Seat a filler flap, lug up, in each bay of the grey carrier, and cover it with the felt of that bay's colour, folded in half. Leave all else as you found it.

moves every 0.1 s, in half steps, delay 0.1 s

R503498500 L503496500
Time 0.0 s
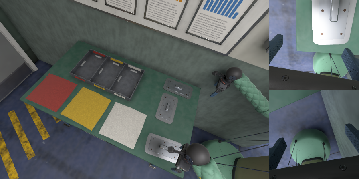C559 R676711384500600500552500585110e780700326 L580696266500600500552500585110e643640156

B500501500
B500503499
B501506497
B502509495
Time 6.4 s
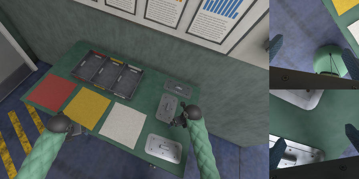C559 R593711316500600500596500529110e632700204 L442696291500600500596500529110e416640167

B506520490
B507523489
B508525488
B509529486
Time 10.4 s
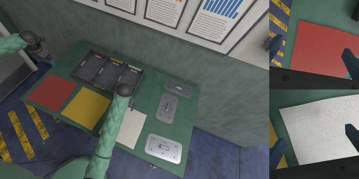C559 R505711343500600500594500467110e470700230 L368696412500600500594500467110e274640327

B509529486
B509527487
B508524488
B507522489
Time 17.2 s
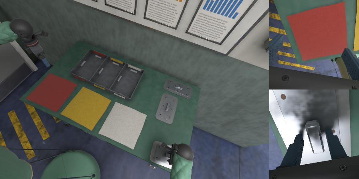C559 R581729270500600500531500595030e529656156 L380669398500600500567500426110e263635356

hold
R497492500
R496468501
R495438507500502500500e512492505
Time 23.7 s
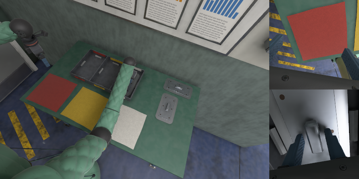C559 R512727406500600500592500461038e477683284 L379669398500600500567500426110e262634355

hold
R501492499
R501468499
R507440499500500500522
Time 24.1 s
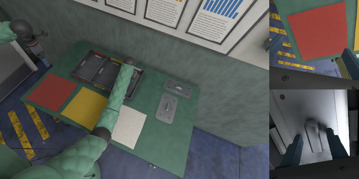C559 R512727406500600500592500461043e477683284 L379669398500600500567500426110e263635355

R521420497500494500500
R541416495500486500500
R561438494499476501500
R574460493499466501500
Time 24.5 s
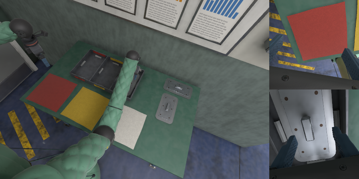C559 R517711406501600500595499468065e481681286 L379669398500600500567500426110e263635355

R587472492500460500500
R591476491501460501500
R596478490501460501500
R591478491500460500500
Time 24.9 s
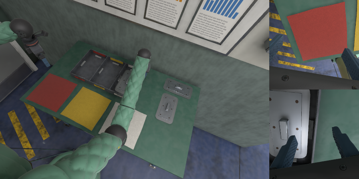C559 R535706405500600500600500495065e496676286 L380669398500600500567500426110e263635355

R591478491500460500500
R591476491500460500500
R594478491500460500500
R594478491500462500500
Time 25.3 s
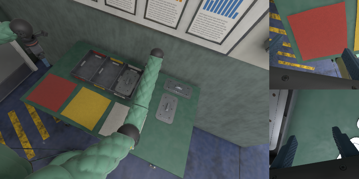C559 R554702404500600499597500524065e512669285 L379669398500600500567500426110e262634355

R594478491501462501500
R593478490501460501500
R594476491501460499500
R594478491501460499500
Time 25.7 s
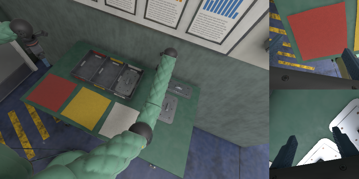C559 R571699403499600499588501547065e525660286 L380669398500600500567500426110e262634355

R591478491500460500500
R593478490500460500500
R591478491501460499500
R591478491503462500500
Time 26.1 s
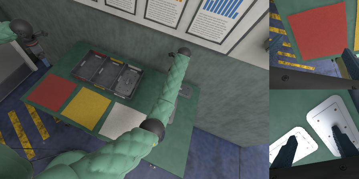C559 R593695401500600499568501573065e536650287 L380669398500600500567500426110e262634355

R591476491501462501500
R588478491500464500500
R570482491501470499500
R548486494501478499500
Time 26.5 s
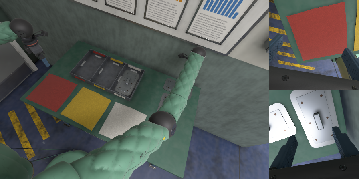C559 R612691400499600499546501589065e545637291 L380669398500600500567500426110e262634355

R527488495501488499500
hold
hold
hold
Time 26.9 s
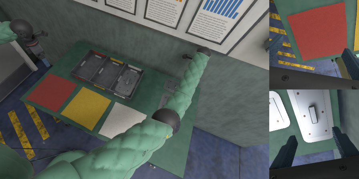C559 R617689400500600500539500592065e547632292 L380669398500600500567500426110e262634355

R497498497500500500500
R499506499e490490531 L499506499e512516505
R500520497e490504531 L499520499e512530505
R497536497e491520526 L500536497e512544505
R497546497e493526525 L500546497e512552505
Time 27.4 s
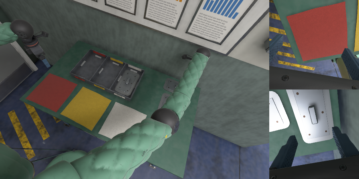C559 R617691400500600500539500592065e547634293 L380670398500600500567500426110e262636355

R499552496e491528526 L500554497e511556503
R499546496e491526526 L499548499e511552503
R499540496e493524525 L499542499e512550505
R499538499e494522527 L499538499e511548506
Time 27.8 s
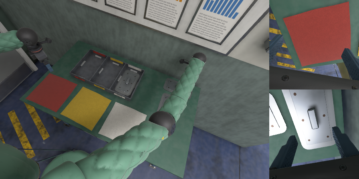C559 R617701400500600500539500592065e546643293 L380681398500600500567500426110e262646355

R499542496e494524527 L500542497e512552505
R497542497e493524525 L500542497e512550505
R499538499e493524525 L500540497e512550505
R499540499e493524525 L499540499e511550506
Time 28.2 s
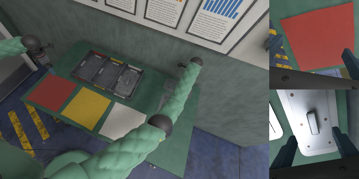C559 R617712400500600500539500592065e546652293 L380691398500600500567500426110e262655355

R499534496e494526524 L499534499e512550508
R499524496e497522521 L499524499e514544509
R500508497 L500508497
L500500497
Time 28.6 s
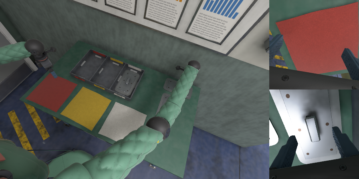C559 R617719400500600500539500592065e547661293 L380698398500600500567500426110e262664355

hold
hold
hold
R496514496
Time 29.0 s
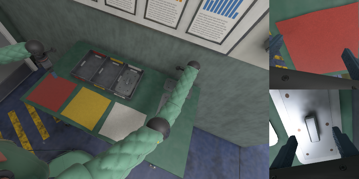C559 R617719400500600500539500592065e547661293 L380699398500600500567500426110e262664355

R495528491
R494536490
R496532493
R496530496
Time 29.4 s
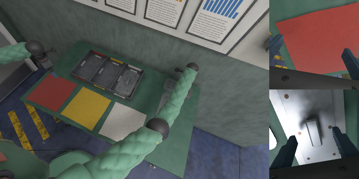C559 R616724399500600500539500592065e546663293 L380699398500600500567500426110e262664355

R499526496
R497516497
hold
hold
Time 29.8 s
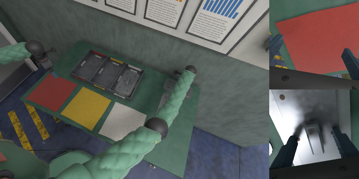C559 R616730399500600500539500592065e545664294 L380699398500600500567500426110e262664355

R499496496500500500460
R499496496500500500460
R500498497501500499460
hold
R497496497500500500460
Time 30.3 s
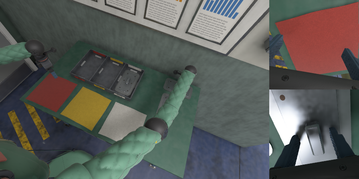C559 R616730399500600500539500592055e545664293 L380699398500600500567500426110e262664355

R497496497500500500474
hold
hold
R499492496
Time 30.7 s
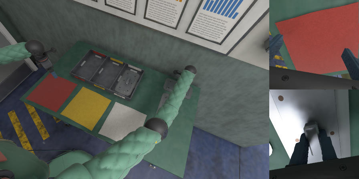C559 R616730399500600500539500592021e545664293 L380699398500600500567500426110e262664355

R497468497
R492436500
R470414502500506500500
R446412505500514500500
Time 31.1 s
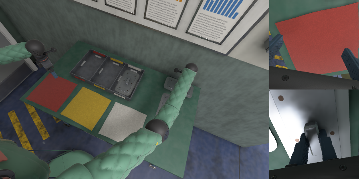C559 R615723399501600500539500592021e546665291 L380699398500600500567500426110e262664355

R420432512500524500500
R404460516501532501500
R391482519500536503500
R384492517499538501500
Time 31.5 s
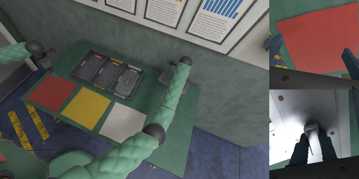C559 R598711402501600501556499583021e543671288 L380699398500600500567500426110e262664355

R378498520500538500500
R384498517500536500500
R380496518501536501500
R381496517500536500500
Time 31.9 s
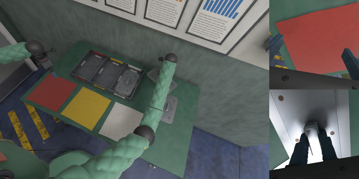C559 R574711406501600500576499565021e533682288 L380699398500600500567500426110e262664355

R384496517499536501500e426534534
R384498517499536501500
R383496519500536500500
R383496519500536500500
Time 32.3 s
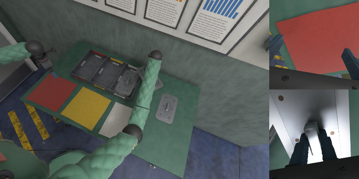C559 R553711409500600500589500546021e518691292 L379699398500600500567500426110e262664355

R387496517501536501500
R386496516501534501500
R383498516500534500500
R387496517500536500500
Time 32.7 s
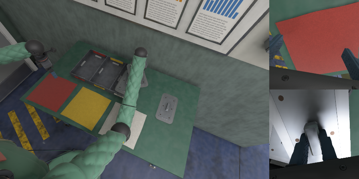C559 R526711414500600500598500519021e502697296 L379699398500600500567500426110e262665355

R387496517500536500500
R386496516500536500500
R386494516500534500500
R384494517501534501500e428498527
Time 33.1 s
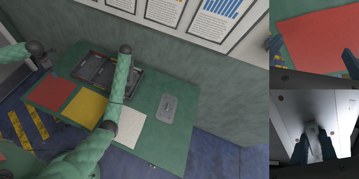C559 R502711418501600500600499492021e485701300 L379699398500600500567500426110e262665355

R384496517500536500500e441494523
R391502516500534500500e442494522
R410522513501528501500e441498515
R437542508501520501500
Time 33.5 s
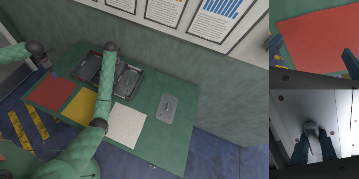C559 R478712422501600500595499468021e470702303 L379699398500600500567500426110e263665356

R464554502
R489552499500504500500
R502532496
R503508497
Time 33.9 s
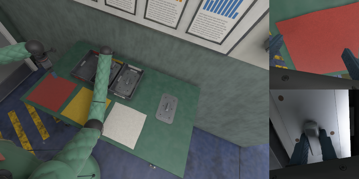C559 R472723423501600500592499461021e463704302 L379699398500600500567500426110e263665356

hold
hold
hold
hold
R501504499
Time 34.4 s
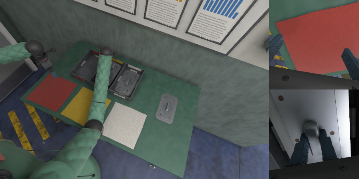C559 R472724423501600500592500461021e463705301 L379699398500600500567500426110e263665356

R503514500
R501520499
R501518499
R500508497
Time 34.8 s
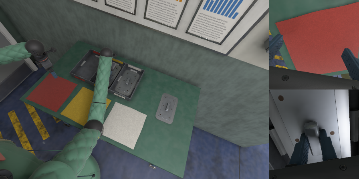C559 R472728423500600500592500461021e463705301 L379699398500600500567500426110e263665356

R500500497500502500500
hold
hold
R500496497500500500500
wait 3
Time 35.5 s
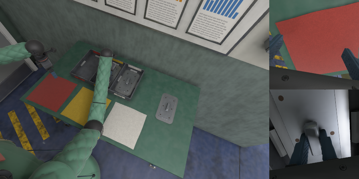C559 R472729423500600500592500461021e463705301 L379699398500600500567500426110e263665356

R500498497500500500522
hold
hold
hold
R501494499
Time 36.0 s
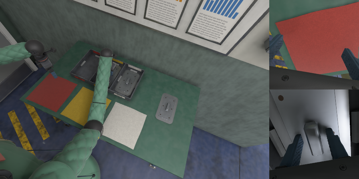C559 R472729423500600500592500461043e463705301 L379699398500600500567500426110e263665356

R503476497
R504450496500502500522
R518426487
R535416477500500500500e546484513
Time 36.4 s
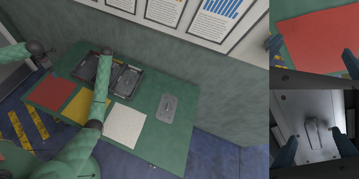C559 R473722423500600500592500461065e463704301 L379699398500600500567500426110e263665356

R553436466e606484496
R560470462e629486482
R567492461e616488474
R573494456e599490470
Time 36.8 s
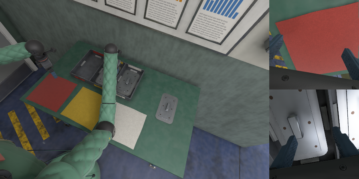C559 R483712417501600500592499461065e481703299 L380699398500600500567500426110e263665356

R587496447e593494460
R593498442e585496454
R598498439499498501500e578496452
R597498441e566496454
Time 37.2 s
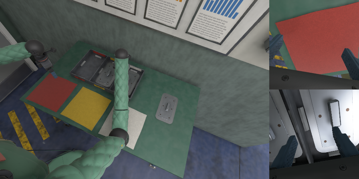C559 R501712406501600500592500461065e500703289 L379699398500600500567500426110e263665355

R600498441e569492452
R597498443500500500500e597474446
R600498441e626454437
R596498442e631438434
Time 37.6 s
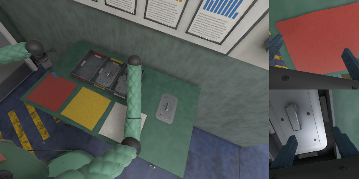C559 R519712396500600500592500462065e517701277 L379699398500600500567500426110e263665355

R597498441e629428434
R596496442501498501500e621420435
R597496441e607420434
R597496441e576440441
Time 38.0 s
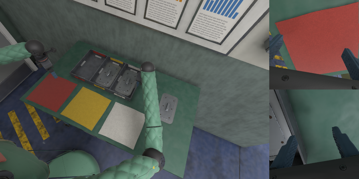C559 R541712383501600500593499463065e545687261 L380699398500600500567500426110e262665355

R597496441
R597498441
R596496442
R596498442
